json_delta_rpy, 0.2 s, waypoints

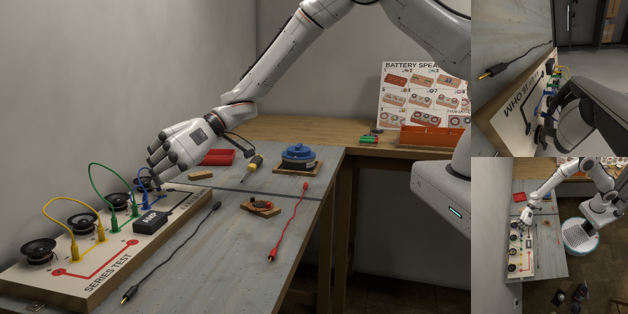R 805 -146 861, 74 -18 -65, 29 95 8, 0, tips 24 52 155, 26 78 157, 9 64 89, -14 61 79, -32 59 72. Base. Camera 641 865 1232, -4 -96 -29, -100 4 -2

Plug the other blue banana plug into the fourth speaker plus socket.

{"arm": {"position": {"x": -1.0, "y": -0.8, "z": -0.9}, "rotation": {"roll": -0.1, "pitch": 0.1, "yaw": 0.0}, "thumb": {"thumb_x": 1.1, "thumb_y": 9.1, "thumb_z": -4.2}, "index": {"index_x": 1.6, "index_y": -8.6, "index_z": -4.3}, "middle": {"middle_x": -0.1, "middle_y": 0.1, "middle_z": 0.8}, "ring": {"ring_x": -0.3, "ring_y": -0.4, "ring_z": 0.3}, "little": {"little_x": 0.5, "little_y": 0.0, "little_z": 0.1}}}
